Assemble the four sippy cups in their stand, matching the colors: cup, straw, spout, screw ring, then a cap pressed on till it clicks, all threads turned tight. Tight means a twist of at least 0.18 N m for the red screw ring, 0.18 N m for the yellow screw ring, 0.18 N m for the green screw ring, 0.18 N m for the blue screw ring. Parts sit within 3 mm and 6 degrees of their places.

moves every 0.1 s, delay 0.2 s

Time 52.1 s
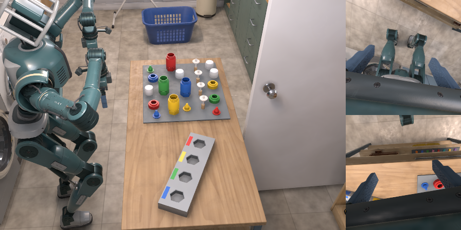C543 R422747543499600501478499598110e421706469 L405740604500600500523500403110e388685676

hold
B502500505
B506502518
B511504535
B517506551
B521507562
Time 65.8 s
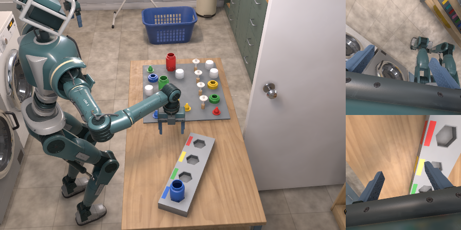C543 R497771517501600501600499501082e434725475 L362740699500600500555500417110e296719706

R495501556
R495501556501500499500
R495501556e528490530
R494500556
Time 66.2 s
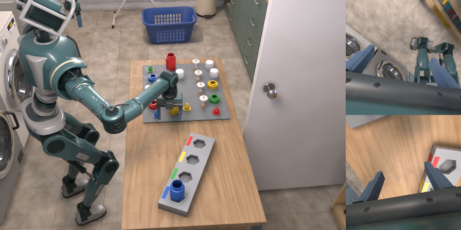C543 R494771541500600501600500501082e445722483 L362740699500600500555500417110e296719706

R495500556
R494501555
R495501556
R495501556
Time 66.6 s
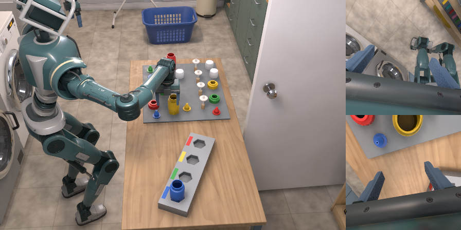C543 R492771564501600501600499500082e458718497 L362740699500600500555500417110e296719706

R494501555e519492548
R494500555
R495500555
R494501555
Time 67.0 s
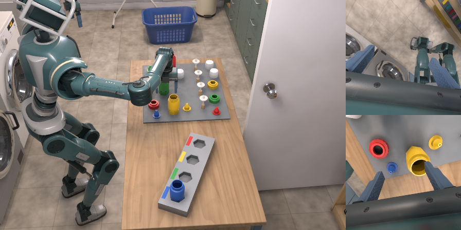C543 R489772588500600500600500500082e467716516 L362740699500600500555500417110e296719706

R495501551
R495502544500500500500
R497502534
R498501523
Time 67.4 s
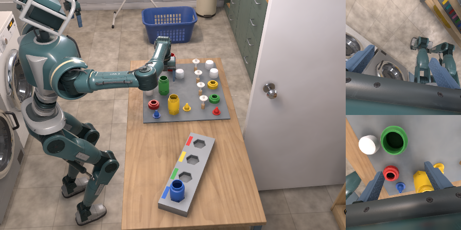C543 R487772611500600500600500500082e471715537 L362740699500600500555500417110e296719706

R499501512
hold
hold
R500500500
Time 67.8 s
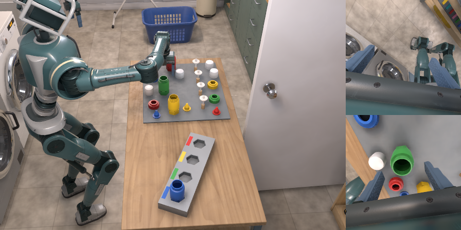C543 R486772622500600500600500500082e471715548 L362740699500600500555500417110e296719706

hold
R500505500
R499514499
R499524498
R499531498
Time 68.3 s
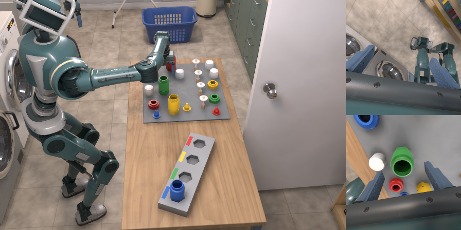C543 R486773622500600500600500500082e471715548 L362740699500600500555500417110e296719706

R499531499500499500483
R499523500
R499513500500500500473
hold
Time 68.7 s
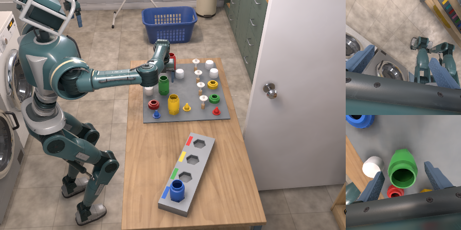C543 R486785621500600500600500501080e472721548 L362740699500600500555500417110e296719706

R500500500
hold
hold
R500499500500500500494
hold
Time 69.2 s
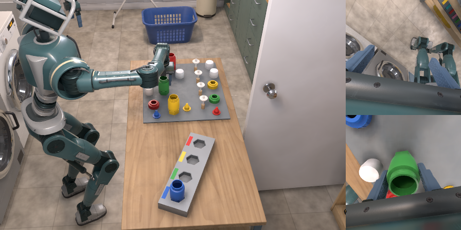C543 R486788621500600500600500501057e472722548 L362740699500600500555500417110e296719706

R500499500
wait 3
R500490500500501500500e500493501
R500479500e500488500
R501466498500502500500e499481495
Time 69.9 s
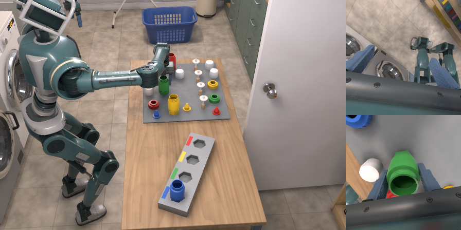C543 R486788621500600500600500500057e472722548 L362740699500600500555500417110e296719706

R501458494500502500500e499480493
R504454483500502500500
R506455471500502500500
R508462461500502501500
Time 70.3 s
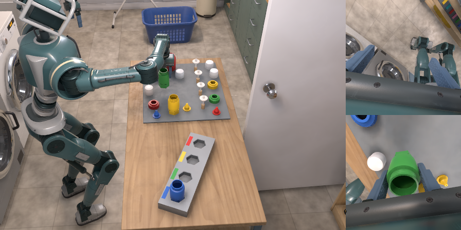C543 R486772620500600500600500498057e472715546 L362740699500600500555500417110e296719706

R509469455499502500500
R509480450499502500500
R510490446500502500500
R510497444500502501500
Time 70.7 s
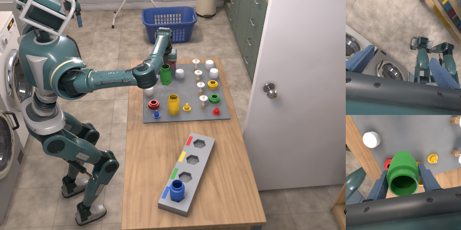C543 R489757602500600500600500495057e470709532 L362740699500600500555500417110e296719706

R510499444499502501500
R510499444499502500500
R511499444499502500500e481505460
R511500444500502500500
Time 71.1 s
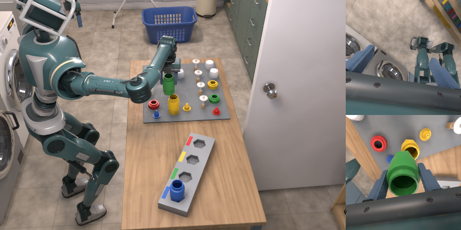C543 R493756579500600500600500492057e465712512 L362740699500600500555500417110e296719706

R510500444500502500500
R510499443499502500500
R510499444499502500500
R511499444499502500500
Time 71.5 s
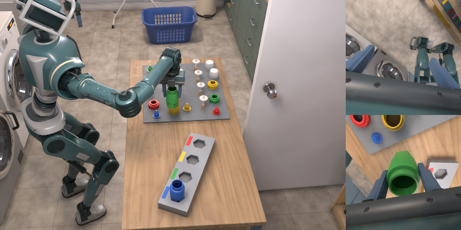C543 R498756555500600501599500490057e456715495 L362740699500600500555500417110e296719706

R511499444499502500500
R510499444499502500500
R510499444500502500500
R510499444500502501500
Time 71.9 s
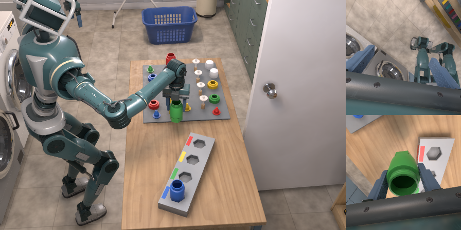C543 R502756531500600500599500487057e447719485 L362740699500600500555500417110e296719706

R510499444499502501500
R510499445499502500500
R510499444499502500500
R510499444499502500500
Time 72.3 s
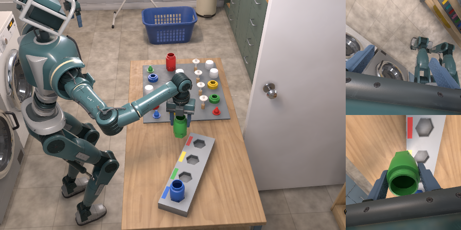C543 R506755507499600501599501484057e441722479 L362740699500600500555500417110e296719706

R510500445500502500500
R509503451500502500500
R508508459499502500500
R506521473
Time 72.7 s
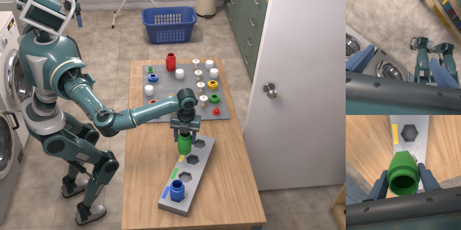C543 R510755484499600501598501481057e439722478 L362740699500600500555500417110e296719706

R504533485499502499500
R501539494
R500537499500502500500
R500528501
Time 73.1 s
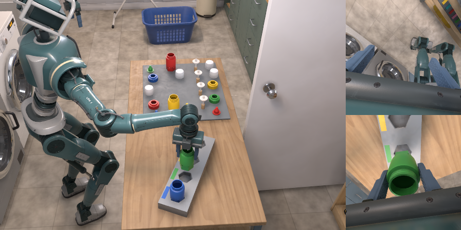C543 R513766473500600500598500478057e439723478 L362740699500600500555500417110e296719706

R500518500500502500500
R500508500
R500502500
hold
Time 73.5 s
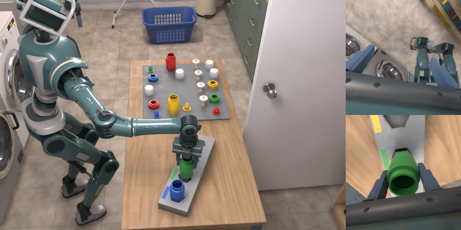C543 R512777473499600500597501476057e438724477 L362740699500600500555500417110e296719706

hold
R498504501501501499500
R497509501502501498500
R497512501
R499514500
R500515500
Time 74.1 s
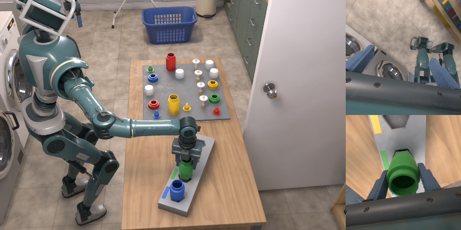C543 R512778474501600501597499475057e436724476 L362740699500600500555500417110e296719706

R500515500
R501513501
R501508501
R500503501
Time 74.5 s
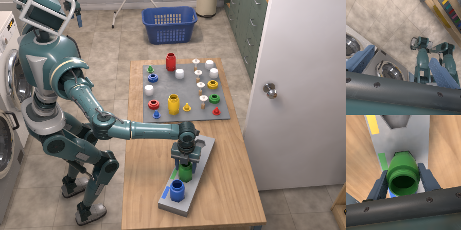C543 R512785473501600501597499474057e436724476 L362740699500600500555500417110e296719706

hold
hold
R500500500500500500500
hold
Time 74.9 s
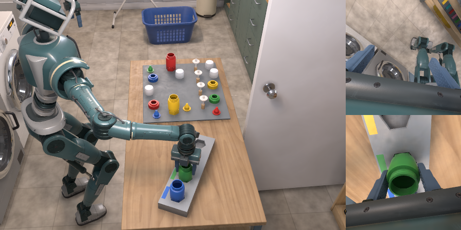C543 R512787473501600501597499474057e436724476 L362740699500600500555500417110e296719706

hold
hold
R500500500500500500513
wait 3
R500497500
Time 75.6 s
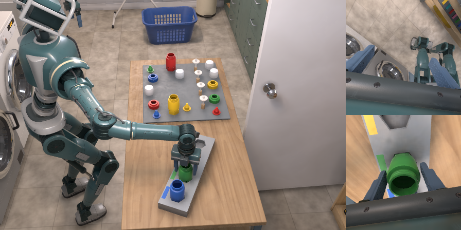C543 R512787474501600501597499474070e436724476 L362740699500600500555500417110e296719706

R500489500501500500500
R500479501501500500512
R500469502
R500466507
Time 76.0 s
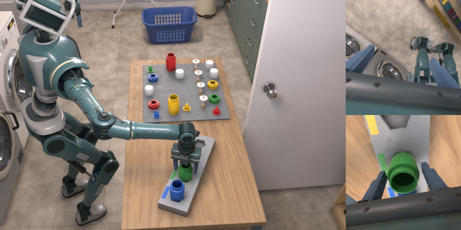C543 R512784474501600502597499474074e436724476 L362740699500600500555500417110e296719706

R498473518
R497483530499500500500
R495492542
R494498550
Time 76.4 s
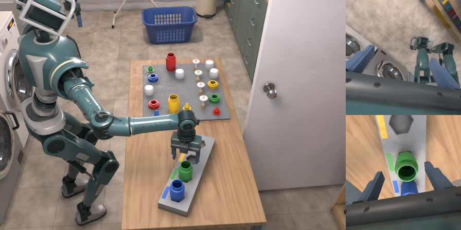C543 R511771479501600502597499474082e435723476 L362740699500600500555500417110e296719706

R494501554
R494502554
R494501554
R493501555
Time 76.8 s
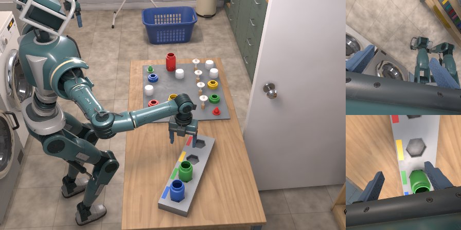C543 R509770500501600501597499474082e436723476 L362740699500600500555500417110e296719706

R493501555
R494501554
R494502554
R494502554e521496519 Le501500500
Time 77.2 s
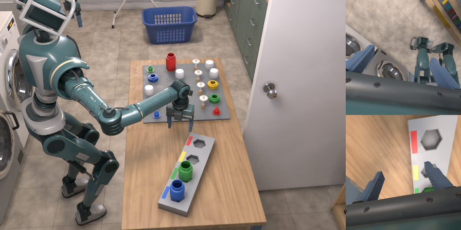C543 R506771523501600501597500474082e442723480 L362740699500600500555500417110e296719706

R493501555501500499500
R494500555
R493502554500500500500
R494502554
